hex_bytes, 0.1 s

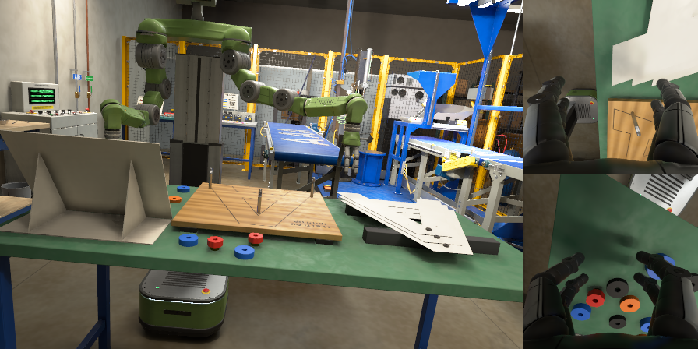R -574 351 1366, 0 100 0, 92 0 40, 73, tips 18 -45 147, 18 44 147, -18 44 147, -18 -44 147. L 374 249 1404, 0 100 0, -3 0 -100, 126, tips 18 74 147, 18 -74 147, -18 -74 147, -18 74 147. Base. Camera 402, 2 21 98, 100 -8 0

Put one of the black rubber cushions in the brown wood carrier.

7728267F88058019D46AB800800800800800800800800800800800800800800800800800800000800800800800800800800800800800800800800800800
